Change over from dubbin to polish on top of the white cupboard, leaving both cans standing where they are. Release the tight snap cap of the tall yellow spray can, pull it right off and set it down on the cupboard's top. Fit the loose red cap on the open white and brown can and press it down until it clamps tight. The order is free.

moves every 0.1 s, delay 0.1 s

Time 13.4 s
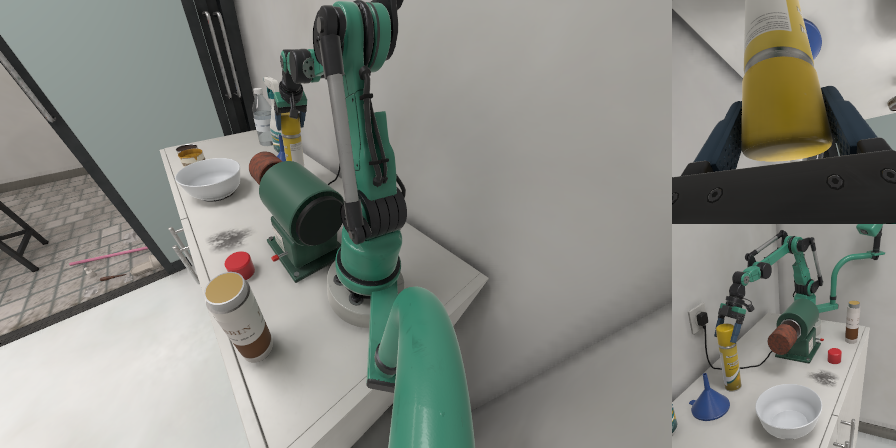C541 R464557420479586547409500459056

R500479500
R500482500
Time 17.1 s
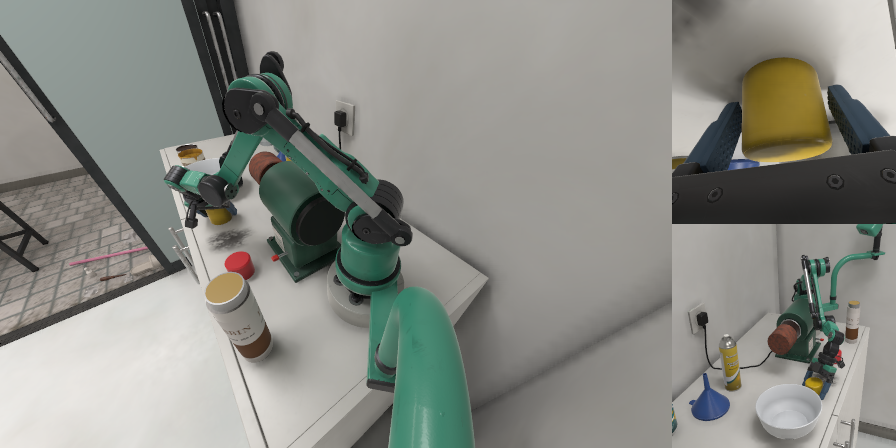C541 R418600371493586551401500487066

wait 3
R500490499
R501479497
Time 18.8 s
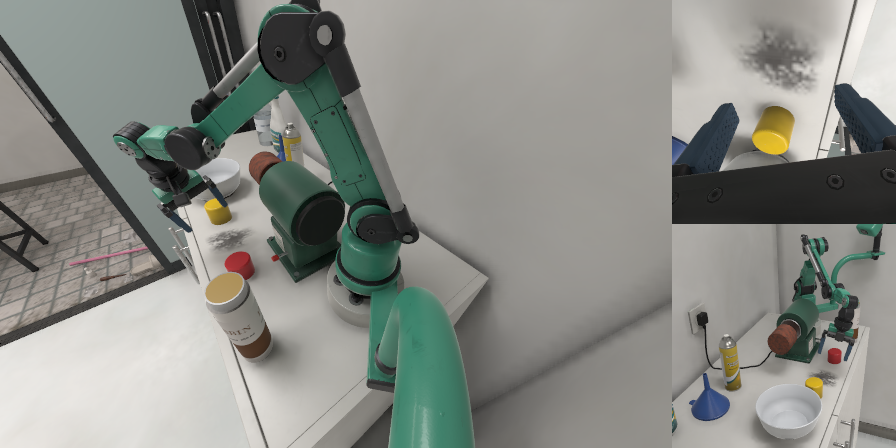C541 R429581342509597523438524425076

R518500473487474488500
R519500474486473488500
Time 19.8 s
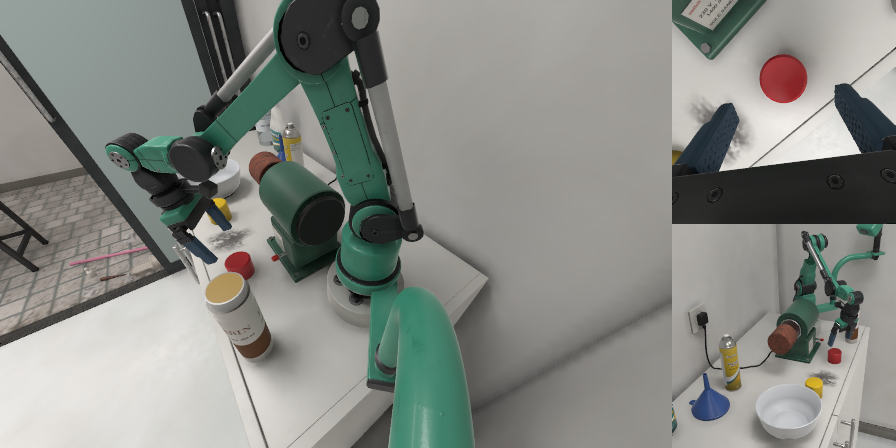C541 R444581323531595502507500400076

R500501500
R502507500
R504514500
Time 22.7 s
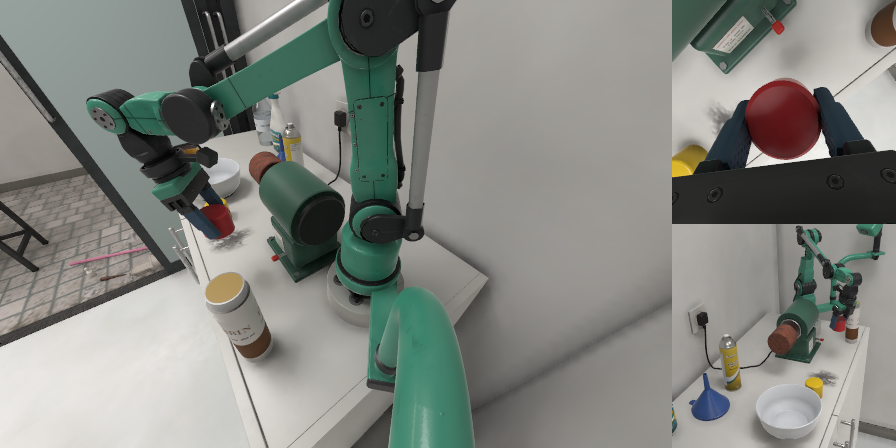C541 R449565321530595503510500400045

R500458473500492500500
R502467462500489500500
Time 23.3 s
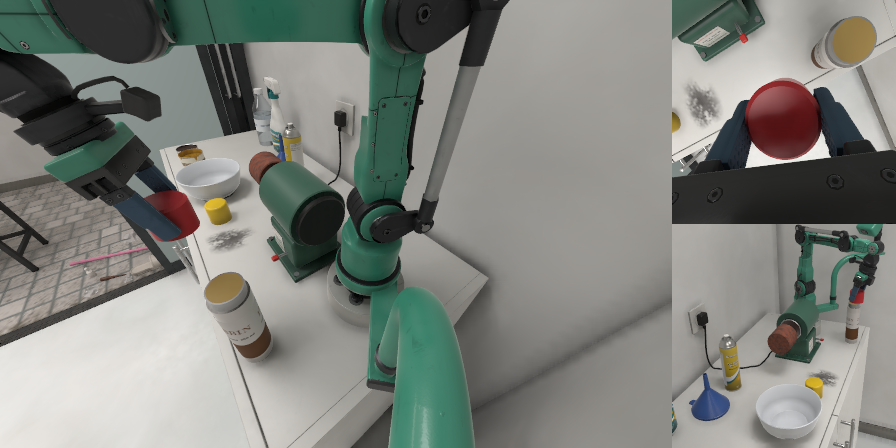C541 R452547298528595510533501406045

R518500459499487500500
R516500470499490500500
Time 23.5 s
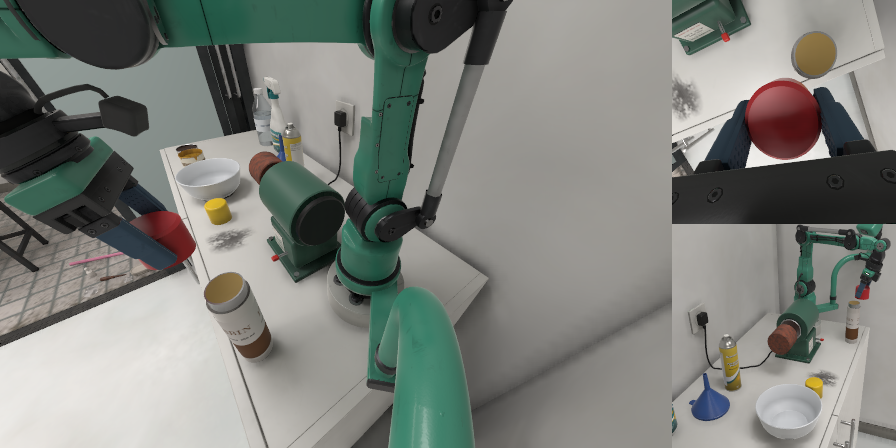C541 R455547291528595513541501409045

R511501481500494500500
R505501491
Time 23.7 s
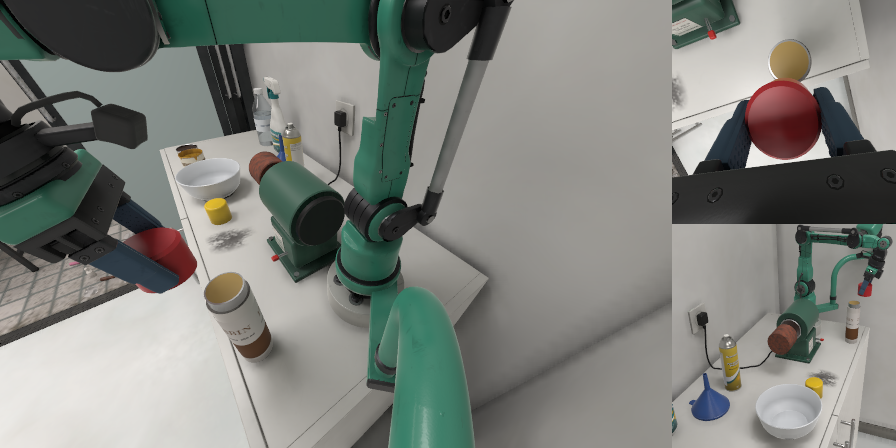C541 R460547283526595515549500413045

hold
hold
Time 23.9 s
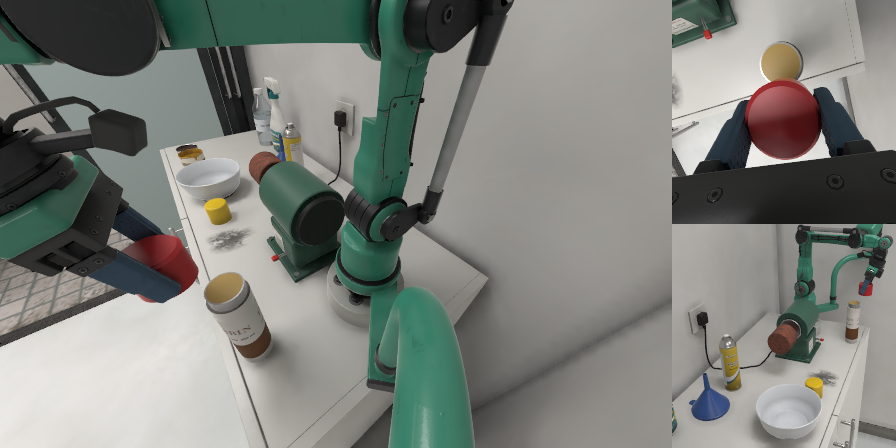C541 R460547282526595516549501413045

hold
R505505504
R512510508
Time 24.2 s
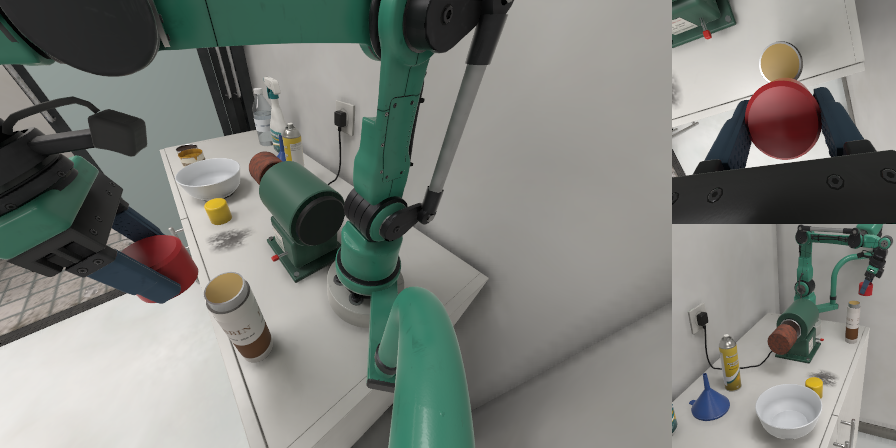C541 R460548282526595515549500413045

R517514511
R518516511
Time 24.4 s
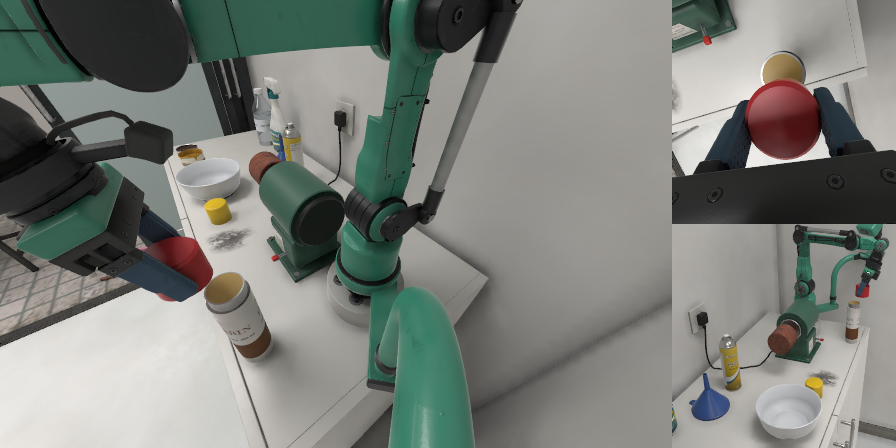C541 R463549283526595515549500413045

R513517508
R507518504
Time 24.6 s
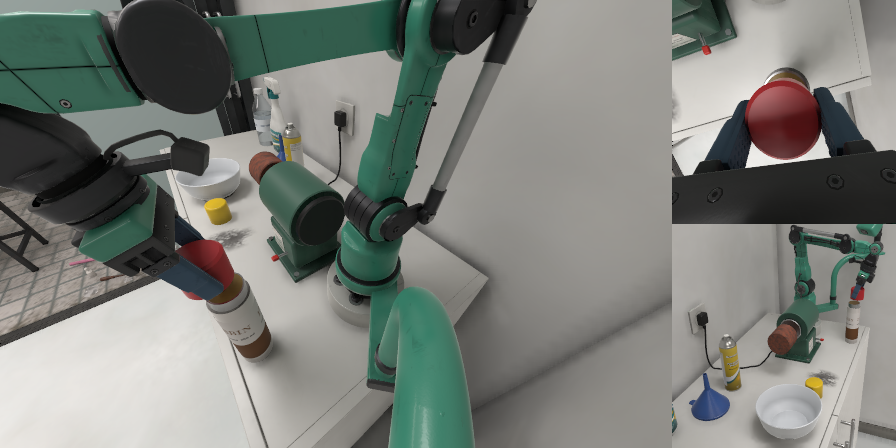C541 R467554286526595515549500413045

R503515502
R501512501
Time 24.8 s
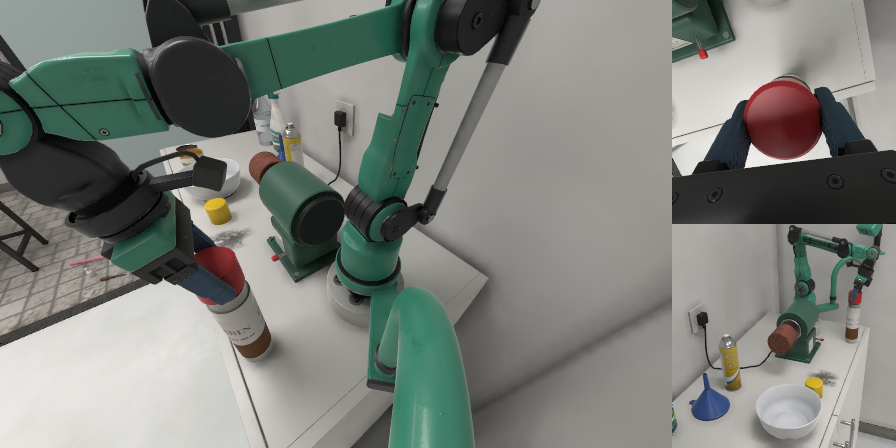C541 R468558287526595515549500413047

R500511500
R500510500
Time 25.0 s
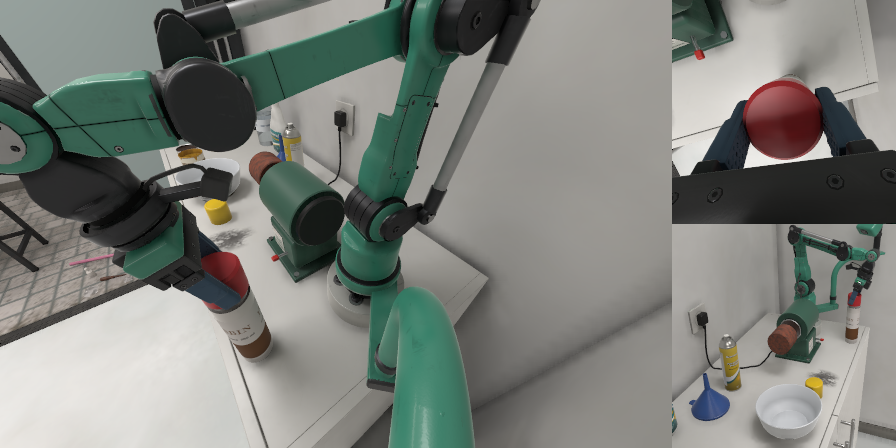C541 R468560287526595515549500413048

R500509500
R500508500
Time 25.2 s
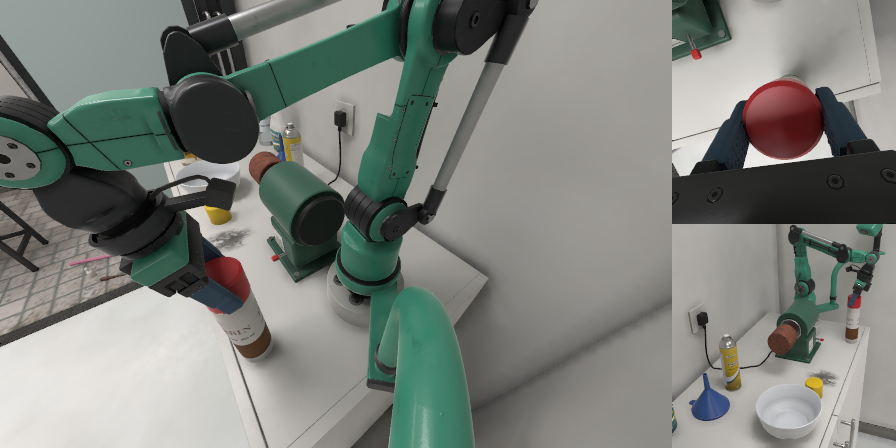C541 R468561287526595515549500413048

R501508501
R500500500500500500500
hold
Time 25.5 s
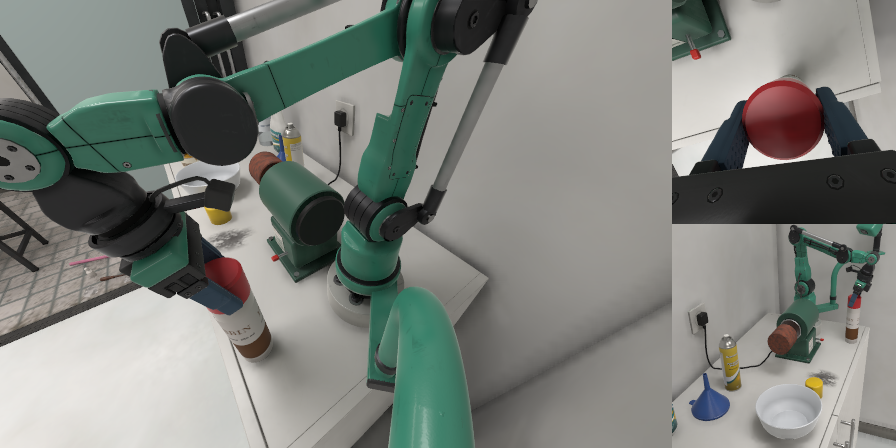C541 R468562287527595515549500413049

hold
hold
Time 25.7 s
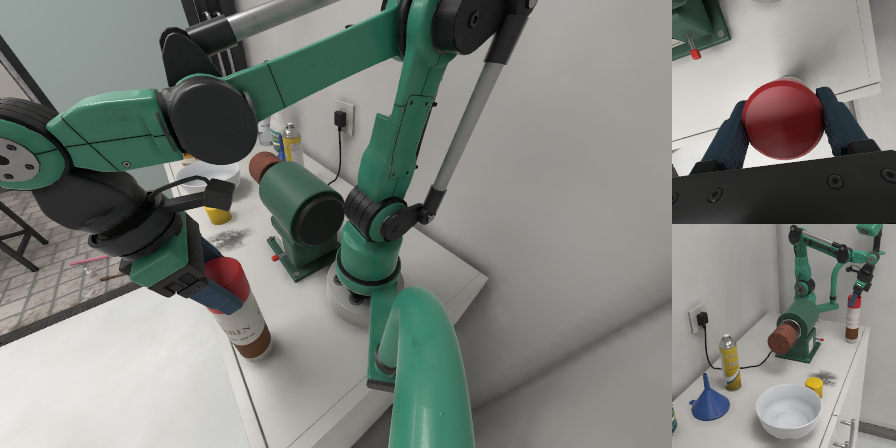C541 R468561287527595515549500413049

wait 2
R500499500
R500498500
R500497500
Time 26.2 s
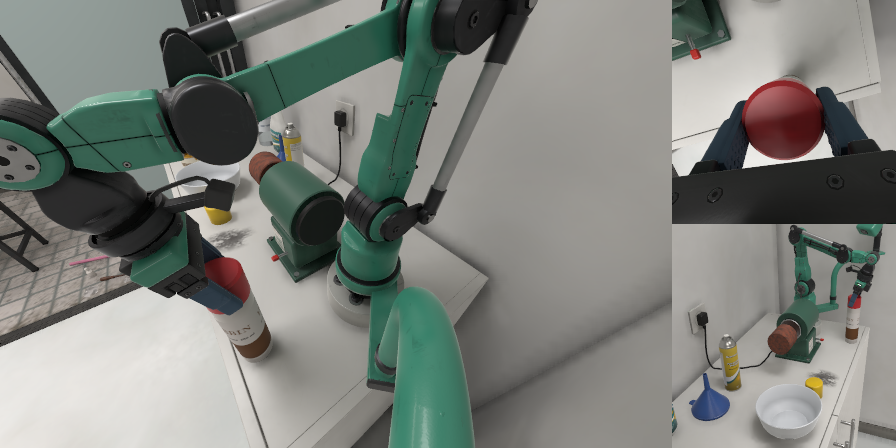C541 R468561287527595515549500413049

R500496500
hold
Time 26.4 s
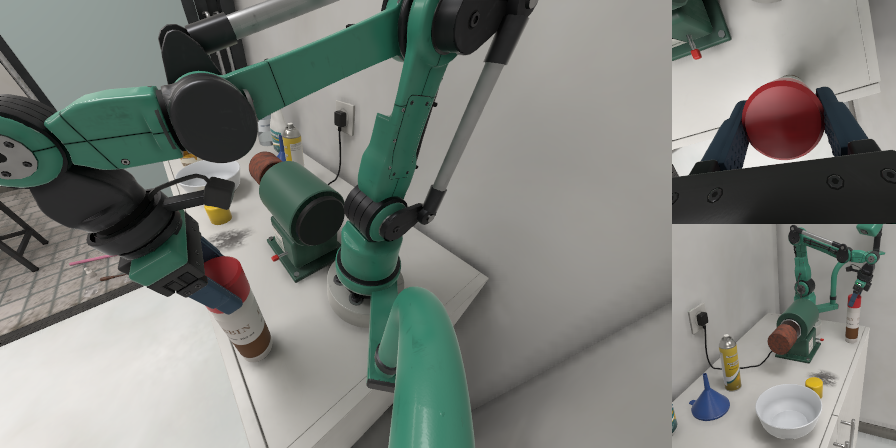C541 R468561287527595515549500413049

hold
hold
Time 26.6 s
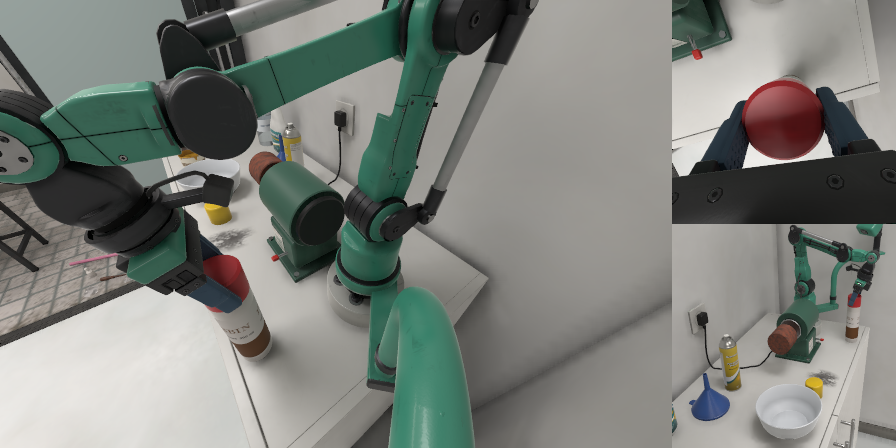C541 R468560287527595515549500413049

R500501500
R500503500
R500503500
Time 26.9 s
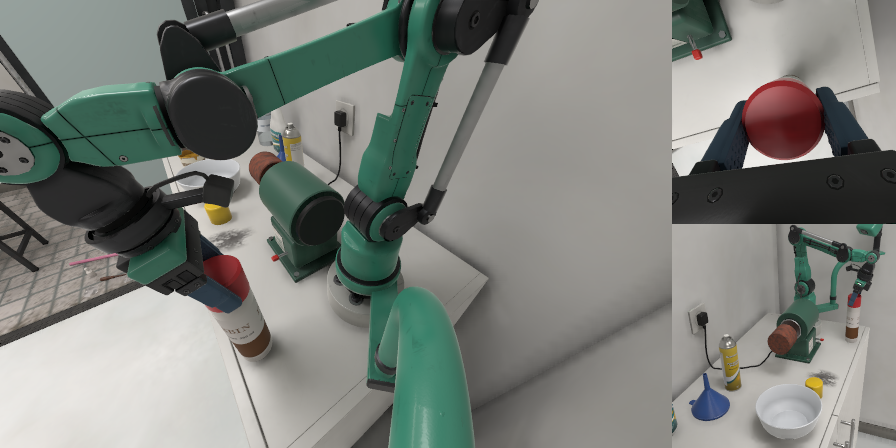C541 R468561287527595515549500413049

R500503500
hold
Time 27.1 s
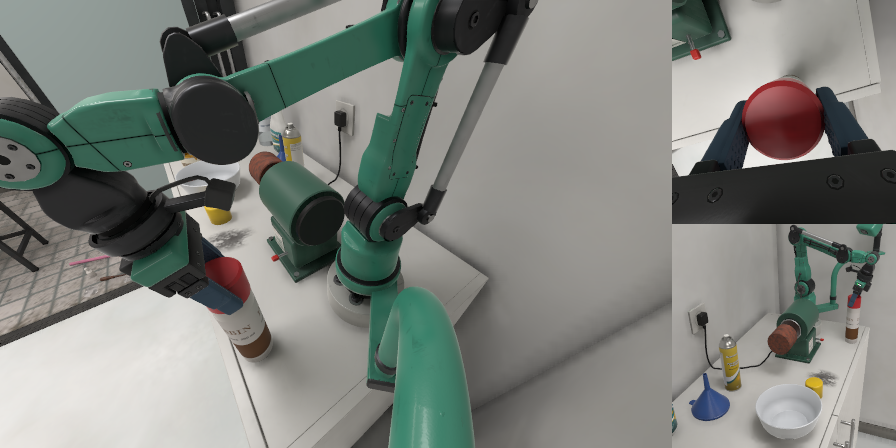C541 R468561287527595515549500413049

hold
R500501500500500500527
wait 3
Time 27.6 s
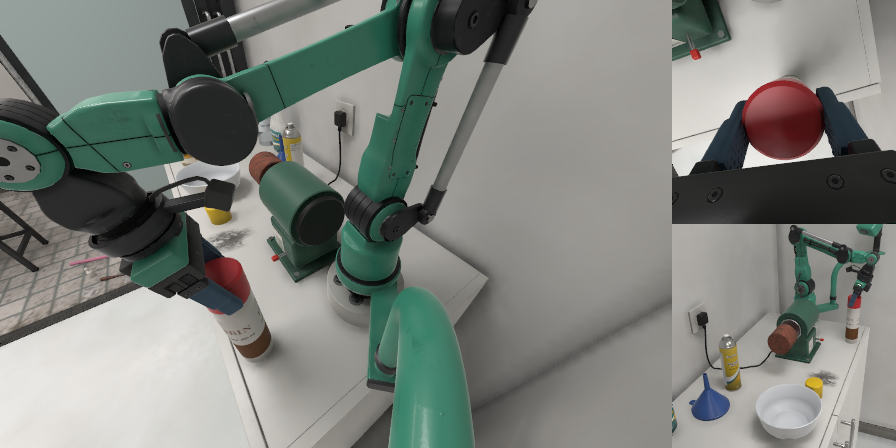C541 R468562287527595515549500413049

hold
hold
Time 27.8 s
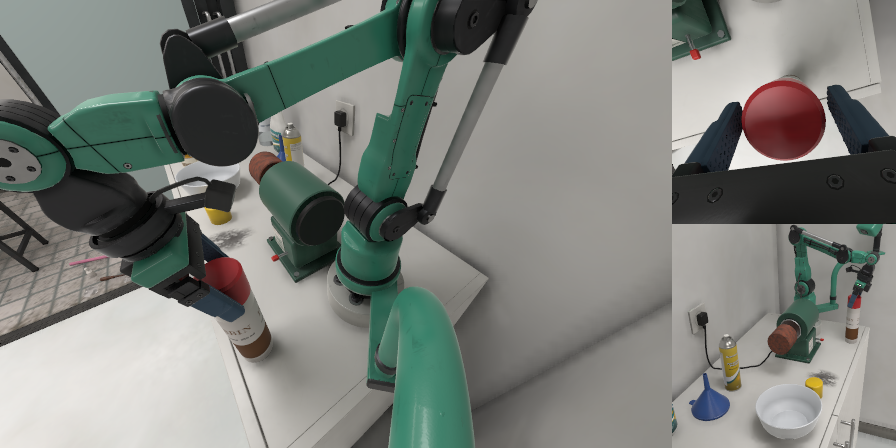C541 R468562287527595515549500413075

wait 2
R499490500
R498479499
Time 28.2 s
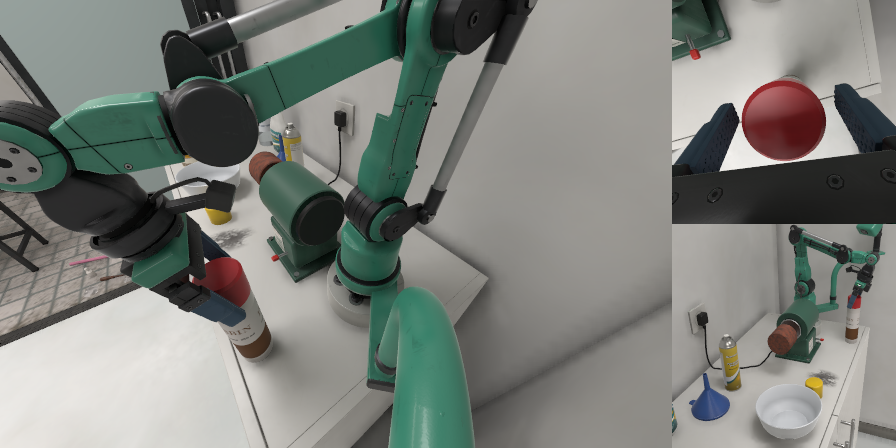C541 R468562287527595515549500413076

R497466498
R497460498
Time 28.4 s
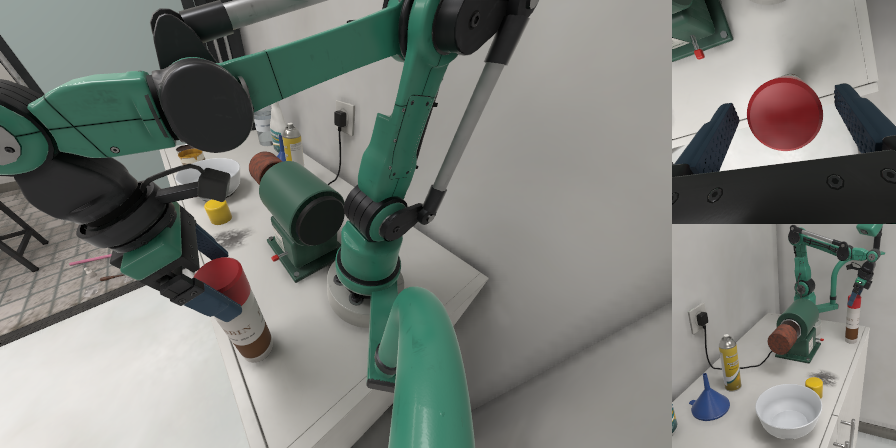C541 R468559287527595515549500413076

R498464499
R499473499
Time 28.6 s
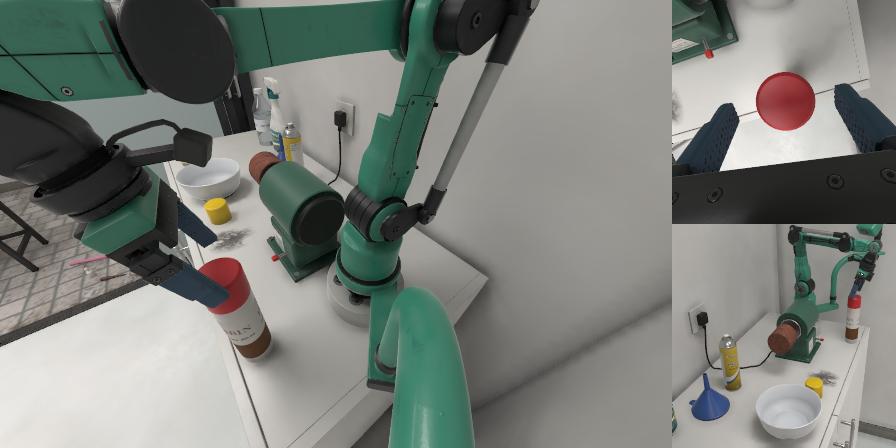C541 R467549286527595515549500413076

R499484500
hold
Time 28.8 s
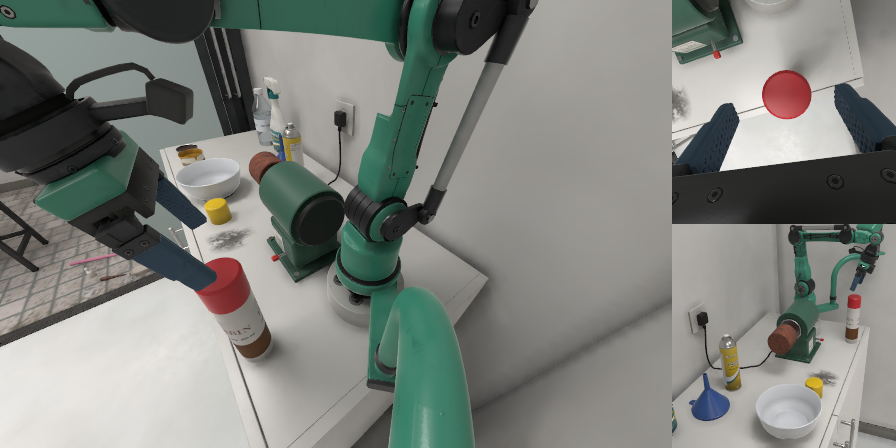C541 R467543286527595515549500413076

hold
hold
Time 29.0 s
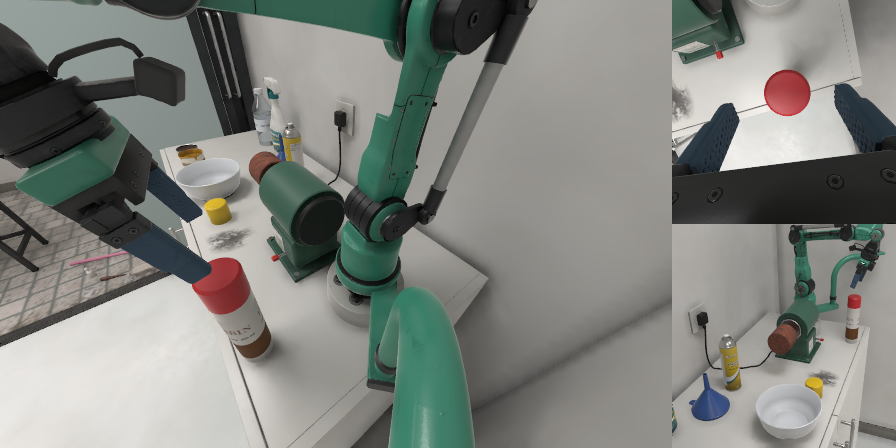C541 R467542286527595515549500413076

hold
hold
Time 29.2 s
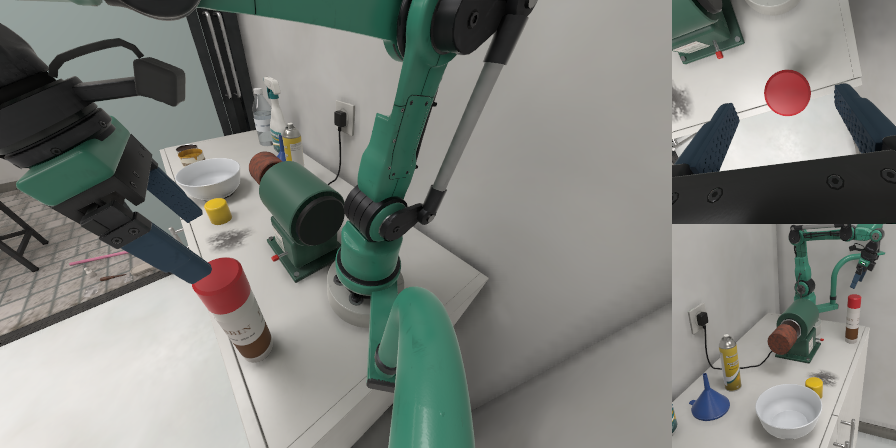C541 R467542286527595515549500413076

hold
hold
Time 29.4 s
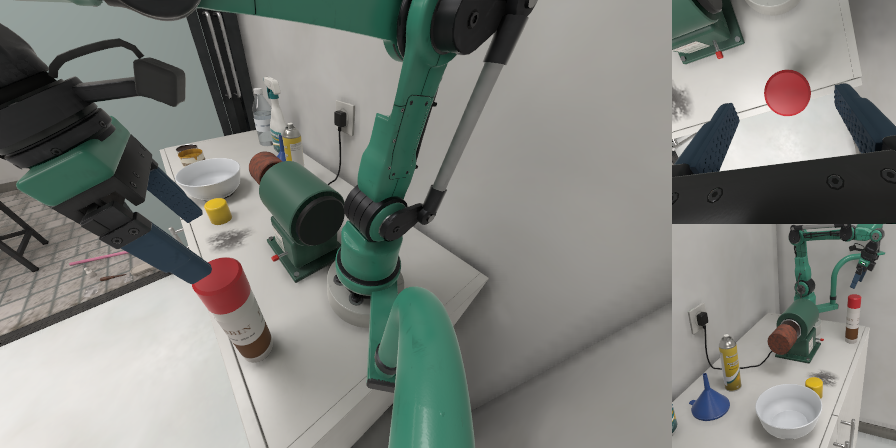C541 R467542286527595515549500413076

hold
hold
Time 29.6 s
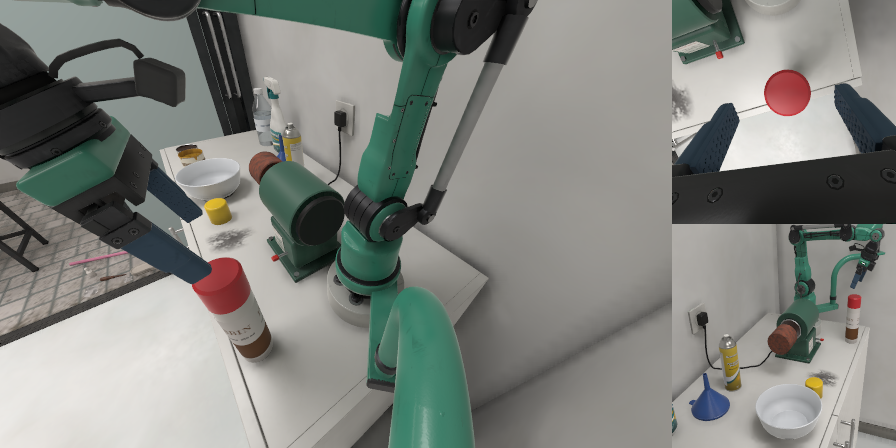C541 R467542286527595515549500413076

hold
hold
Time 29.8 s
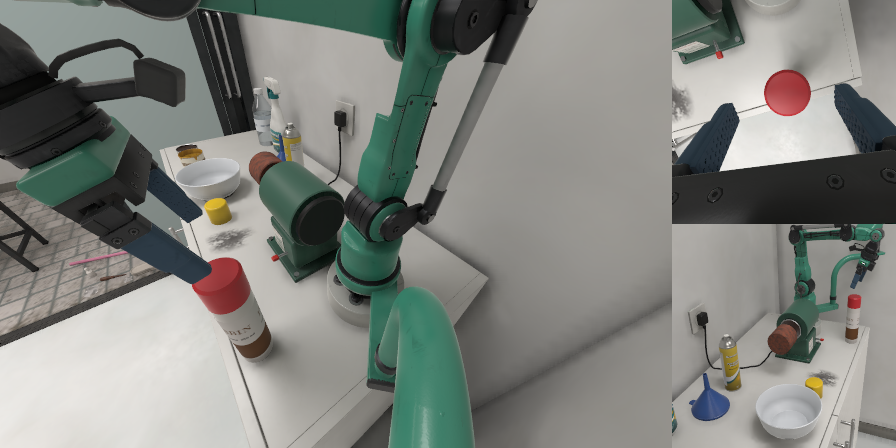C541 R467542286527595515549500413076

done
